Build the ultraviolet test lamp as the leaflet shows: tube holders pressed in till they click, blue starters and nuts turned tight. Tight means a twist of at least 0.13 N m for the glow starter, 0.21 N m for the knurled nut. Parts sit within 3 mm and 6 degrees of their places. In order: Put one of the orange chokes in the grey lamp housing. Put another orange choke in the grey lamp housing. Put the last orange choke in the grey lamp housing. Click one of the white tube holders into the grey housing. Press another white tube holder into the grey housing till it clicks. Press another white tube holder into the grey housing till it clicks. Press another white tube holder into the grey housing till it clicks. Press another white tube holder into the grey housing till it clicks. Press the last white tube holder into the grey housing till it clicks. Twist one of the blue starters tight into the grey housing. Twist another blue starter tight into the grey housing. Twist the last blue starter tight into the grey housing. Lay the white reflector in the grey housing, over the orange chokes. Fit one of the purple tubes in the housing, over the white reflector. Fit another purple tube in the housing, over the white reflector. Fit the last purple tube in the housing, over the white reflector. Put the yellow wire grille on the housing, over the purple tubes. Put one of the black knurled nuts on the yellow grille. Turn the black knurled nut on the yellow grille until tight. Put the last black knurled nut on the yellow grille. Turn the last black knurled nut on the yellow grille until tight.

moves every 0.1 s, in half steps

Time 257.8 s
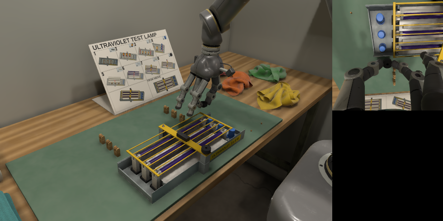C530 R533610457497600497426496433019t500477675i530595676m500519677r470594677e570478391

R399494428499430502500
R399496426499430502500
R401496426500430500500e465500485
R409496433500436500500e464502487
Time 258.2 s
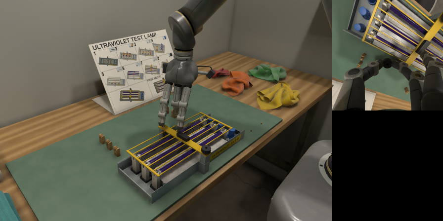C530 R511608441499600496472496404019t500477675i530595676m500519677r470594677e564478387

R419496441497444501500
R443496458497460501500
R465498475500476500500
R483498488500490500500
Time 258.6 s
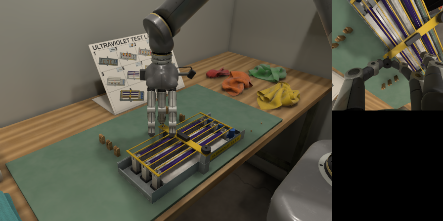C530 R497608431501600495504495400019t500477675i530595676m500519677r470594677e559479386

R495500496499498502500
hold
hold
R500498500500500500500
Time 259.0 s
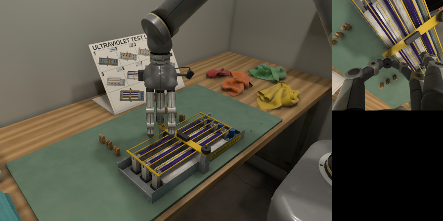C530 R497608431500600495505495400019t500477675i530595676m500519677r470594677e559479386

hold
hold
hold
R504504501
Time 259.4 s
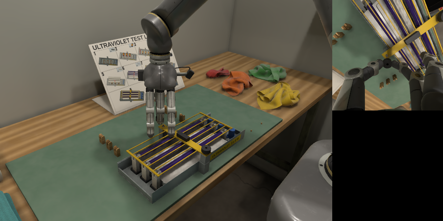C530 R497608431500600495505495400019t500477675i530595676m500519677r470594677e559479386

R506506500
R510508501
R510510501
R511514500
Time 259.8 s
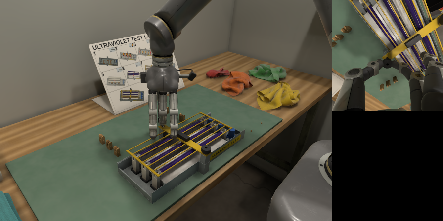C530 R499610431500600495505495400019t500477675i530595676m500519677r470594677e559479387

R507516498
R504514499
R500508500
R500504500
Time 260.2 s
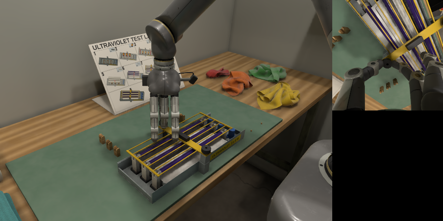C530 R500612431500600495505495400019t500477675i530595676m500519677r470594677e559480388

hold
hold
R500502500500522500500t500514495m500477490
R500502500500550500500t500499500m500499500
R500502500501576498500t500501500
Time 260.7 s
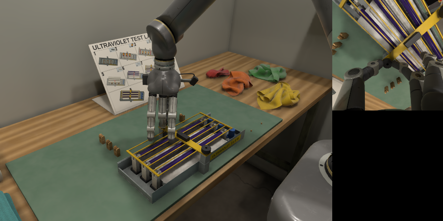C530 R500612431499600495493495400020t500477675i530595676m500520678r470594677e559479387

R500502500501594498500
R500502500500604500500t500501500i500529481m500496499r500530481
R501502498500606500500t500505499i500524485m500489497r500525485
R501502498500604500500t500509497i500510494m500484494r500510494
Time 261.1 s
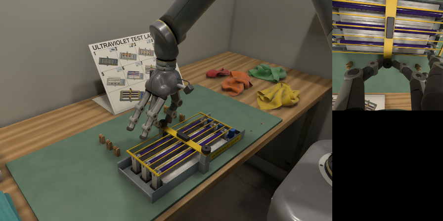C530 R500612431497600496428495431023t500476675i530609668m500522678r470610668e555478382

R500502500500604500500i500492505r500495503
R500502500500604500500i500492505m500486495r500492506
R500500500500602500500t500508498i500492505m500487496r500492505
R500500500500602500500i500492504r500492505
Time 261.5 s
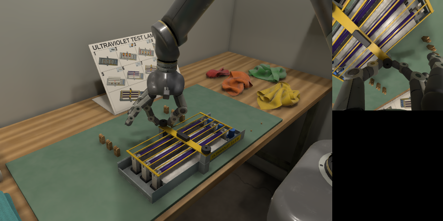C530 R500612431495600500400495504021t500476675i530608669m500520678r470611668e551476376

R500502500501604498500t500507498i500493504m500488496
R500502500501604498500i500493504r500493504e464502464
R500502500502604501500t500506498i500495503m500489496
R500502500502602501500i500495503r500495502
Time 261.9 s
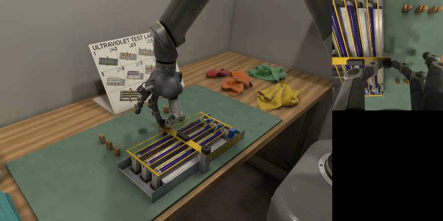C530 R500612431497600504442495581021t500476675i530599674m500520678r470601674e544477368

R500502500500602500500i500495502m500490497r500497501
R500502500500604500500r500497501
R500502500500604500500i500498501r500496501
R500502500500604500500
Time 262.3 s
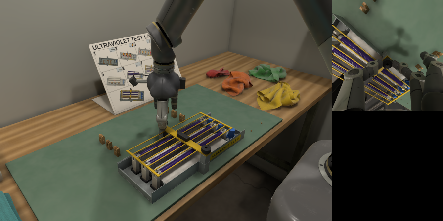C530 R500612431501600505518495598021t500476675i530594676m500520678r470596676e537479362

R500502500501604498500
R500502500501602498500
R500502500500600500500t500504499m500493498
R500502500500582500500t500501499m500497499
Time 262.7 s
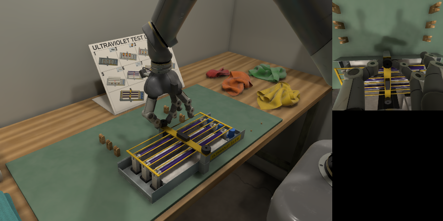C530 R500612431504600503583495555022t500476675i530595676m500521678r470594676e528484357

R500502500500558500500t500499500m500501500
R500502500499530502500t500498500m500502500
R502500501499504502500t500497500m500503500
R502500501499476502500t500496500m500503500
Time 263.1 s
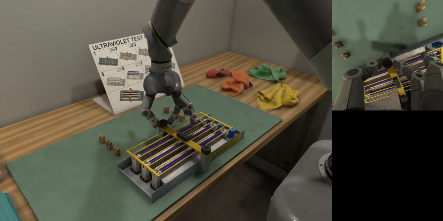C530 R500612431504600501595496532026t500474675i530595676m500523678r470594676e526485355

R500500500499450502500t500496500i500502499m500504500r500502499
R500498500497424501500t500498500i500511494r500512495
R500498500497402501500i500517491m500502500r500520490
R502500501500392500500i500517490r500517490
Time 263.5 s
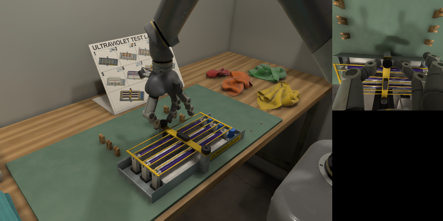C530 R500612431502600502563498577033t500471675i530604671m500527678r470606671e532482360

R500498500500392500500i500515490m500501500r500514490
R498498499500392500500i500513490r500511491
R500500500500392500500i500510492r500509492e530490523
R500500500499394502500i500506495r500506495
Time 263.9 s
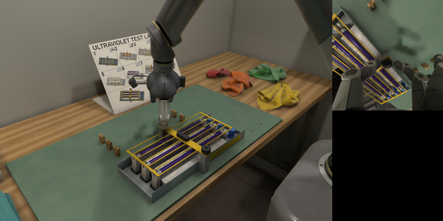C530 R499612431500600503494497600034t500471675i530620661m500527678r470620661e540478366

R500500500497394501500
R502498501498392499500i500502499
R500500500500392500500
R500500500500394500500
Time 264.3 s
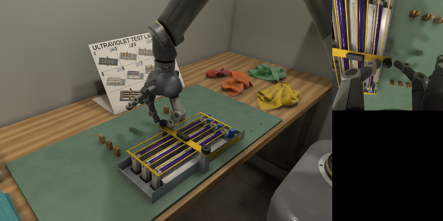C530 R499612431498600501416497554034t500471675i530625657m500528678r470624657e546477372

R500500500500394500500
R500500500500392500500
R500500500500392500500
R500500500498394499500
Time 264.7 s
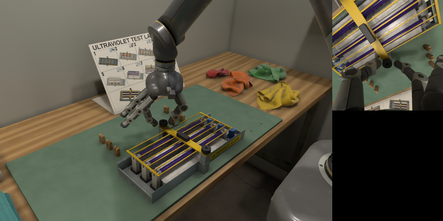C530 R499612431498600500404498473034t500471675i530625657m500528678r470624657e552477378

R501500498498394499500
R500500500500392500500e516504521
R502500501500396500500t500503501m500495500
R500502500500416500500t500504501
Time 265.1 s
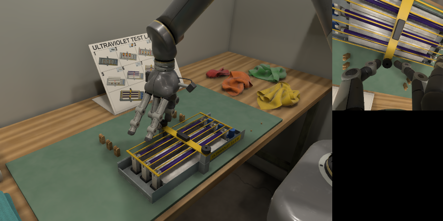C530 R500612431499600498455498411033t500471676i530625657m500527678r470624657e556478383

R500502500500440500500t500504500m500494500
R500500500500468500500m500496499
Rt500510497i500497502m500486495r500495504
Rt500513496i500492507m500481493r500493506
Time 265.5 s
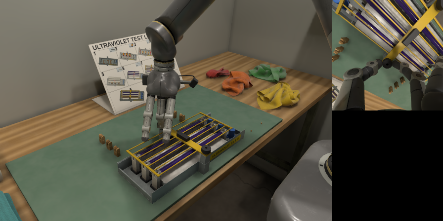C530 R500612431500600498483498402024t500474676i530625657m500522678r470624657e558479385

Rm500483494r500492506
R500498500500504500500t500510497i500492506m500485495r500492506
R500498500499524502500t500509497i500492506m500487495r500492506
R500498500499548502500t500508497i500492506m500488496r500492505
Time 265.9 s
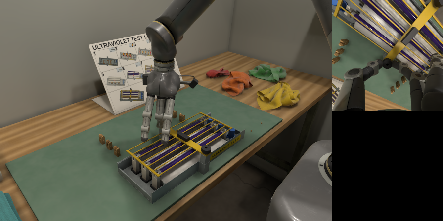C530 R500612431499600498474497403021t500476676i530614666m500520678r470613666e558478385

R498498499500574500500t500507498i500492505m500489497r500492505
R498498499500594500500t500506498m500490497r500492505
R498498499500602500500m500491497r500492505
R500500500500604500500t500505498i500494503m500492497r500492505
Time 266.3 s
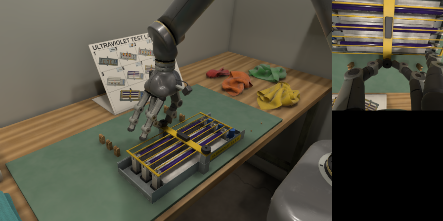C530 R499612431498600499420497441021t500475676i530606671m500520678r470604672e554477381

R500500500500604500500i500494503m500493498r500493504
R500500500500604500500m500494498r500496502
R500500500500602500500i500496501r500499500e472500471
R500500500500602500500i500498501m500493498
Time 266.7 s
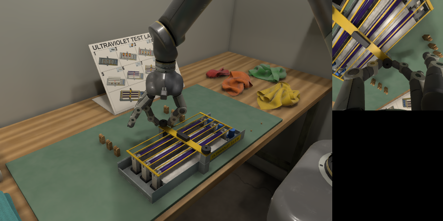C530 R499612431497600500400497508022t500475676i530600674m500520678r470597675e549477375

R500500500500604500500i500498501m500492497r500500499
R500500500500604500500t500506498i500498501r500499501
R500500500500602500500i500497501r500498501
R500500500500604500500i500497501
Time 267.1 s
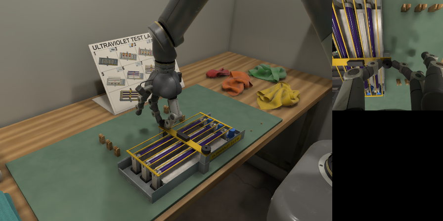C530 R499612431498600502444497583022t500475676i530596675m500520678r470597675e543478369

R500500500500604500500t500507498m500491497r500498501
R500500500500602500500m500490497
R500500500500602500500
R500500500500604500500r500499500
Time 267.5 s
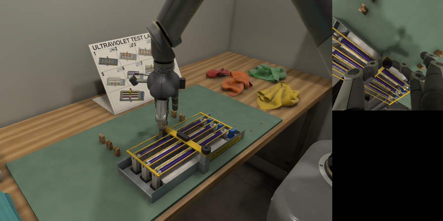C530 R500612431500600502521498598021t500475676i530595676m500520678r470595676e537480364

R501500498500604500500
R501500498500604500500m500491497e460520469
R500500500500602500500t500506498
R500500500501598498500t500504499m500494498
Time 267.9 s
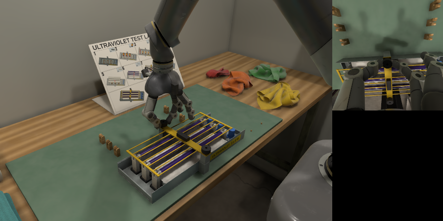C530 R500612431502600501580498560022t500476676i530595676m500520678r470594676e528484357

R500500500500582500500t500501499m500498499
R500500500500560500500t500499500m500501500
R501500498500530500500t500498500m500502500
R500498500500504500500t500497500m500503500
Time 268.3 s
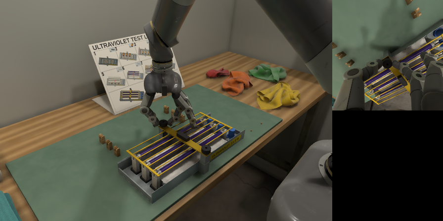C530 R500612431502600500600498508024t500475676i530595676m500522678r470594676e524487354

R502498501500476500500t500495500m500504500
R502498501500452500500t500497500i500504498m500504500r500504498
R500500500500426500500i500516491r500515492
R500500500500406500500i500520489m500502500r500517491
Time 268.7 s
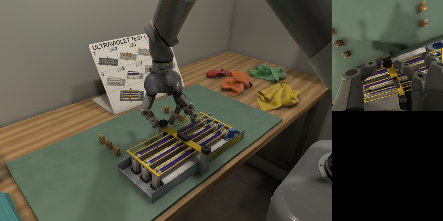C530 R500612431502600501591498541032t500471676i530600673m500527678r470599674e527484356

R500500500500398500500i500516490r500516490
R500498500500396500500i500512492r500514490
R500498500500396500500i500510492r500512491
R500500500500396500500i500508494
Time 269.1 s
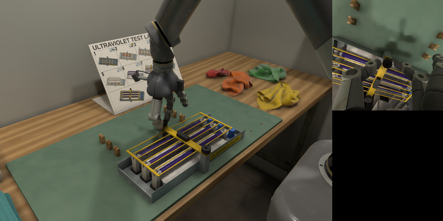C530 R500612431501600503533497594033t500471676i530620661m500527678r470619661e535480362

R500500500500398500500i500505496r500505496
R500498500498398499500
R500498500498398499500r500502498
R500500500499398502500t500499500
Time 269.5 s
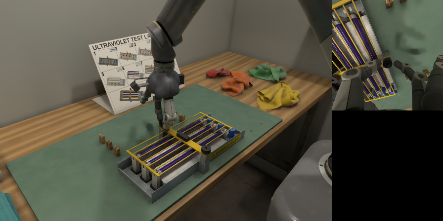C530 R499612431499600502455498589033t500471676i530624657m500528678r470624658e542478368

R500500500499398502500
R502500501500398500500
R500500500500398500500
R500500500500396500500
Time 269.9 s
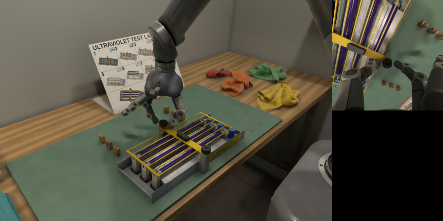C530 R499612431497600501404497529034t500470676i530624658m500528678r470624657e549477374

R500500500500396500500
R500500500500398500500e516502521
R500500500500398500500
R501500498500398500500
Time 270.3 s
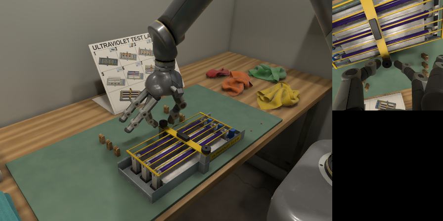C530 R499612431498600499408497460034t500470676i530624658m500528678r470625657e553477379

R502500501500398500500
R502500501500400500500t500504500m500495500
R500500500498418499500t500505500
R500500500500442500500m500495500
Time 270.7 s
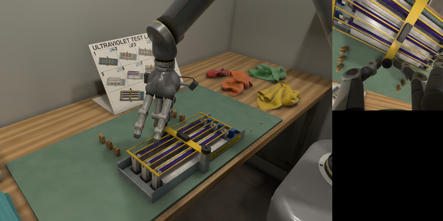C530 R500612431499600497469497405029t500472676i530624658m500524678r470625657e557478384

R500502500500470500500t500501500m500499500
Rt500505498i500499500m500491497r500498502
Rt500512496i500496504m500481493r500495505
Rt500517494i500492506m500474489r500493506
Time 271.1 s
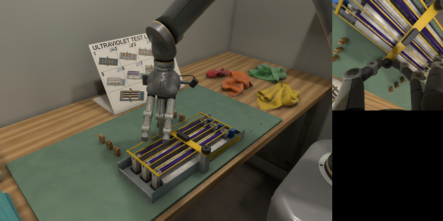C530 R500612431500600497482497402024t500474675i530622660m500521678r470624658e558479385

R500498500500504500500t500516494i500492506m500477490r500492506
R500498500500524500500i500492506r500492506
R498498499500548500500t500515495i500492505m500479492r500492506
R498498499500574500500t500514495i500492505m500480492r500492505
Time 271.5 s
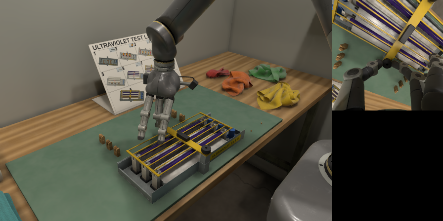C530 R500612431499600497463497407021t500475675i530611668m500520677r470613666e557478384

R500498500500596500500t500513496i500492505m500481493r500492505
R500498500500604500500i500492505r500492505
R498498499500604500500i500492504m500482493r500492505
R500498500500604500500t500512496i500495502r500492505
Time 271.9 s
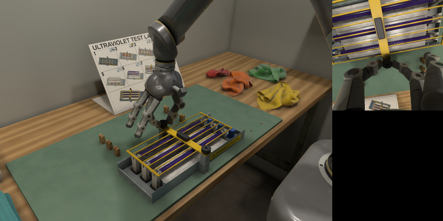C530 R499612431498600498409497459021t500475675i530601674m500520677r470603672e553477380

R500498500500604500500i500497501m500484494e473498469
R500500500500602500500t500511496i500496502r500497501
R500500500501602498500t500510497
R500498500501604498500m500485495
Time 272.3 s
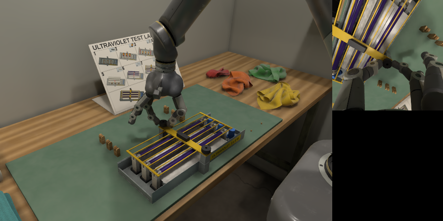C530 R499612431498600501407497538022t500475675i530596676m500520678r470597675e547477373

R500500500500604500500r500497501
R500500500500604500500m500486495
R500500500500604500500
R500500500500604500500t500509497m500487495
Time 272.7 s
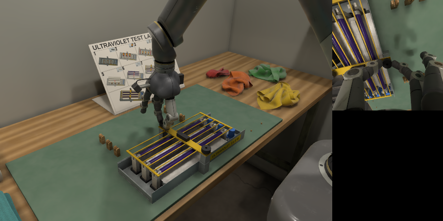C530 R499612431499600502464498593022t500475675i530595676m500520678r470595676e541478368

R500500500500604500500
R501500498501604498500
R501500498501604498500
R501500498500602500500
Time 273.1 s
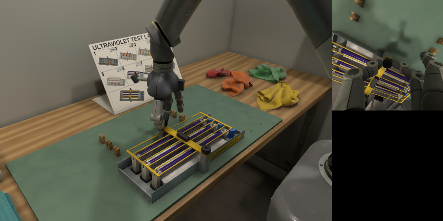C530 R500612431501600502534498594022t500475675i530595676m500521678r470595676e534481362

R501500498500602500500
R500500500500604500500
R501500498500600500500t500507498m500489496e462524469
R501500498500582500500t500502499m500496499
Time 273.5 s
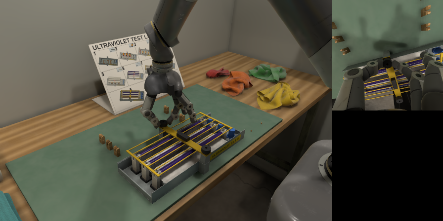C530 R500612431502600501591498541022t500475675i530595676m500521678r470595676e526485356

R500500500500560500500t500499500m500501500
R500500500500530500500t500498500m500502500
R501498498500504500500t500497500m500503500
R500498500500478500500t500496500m500503500
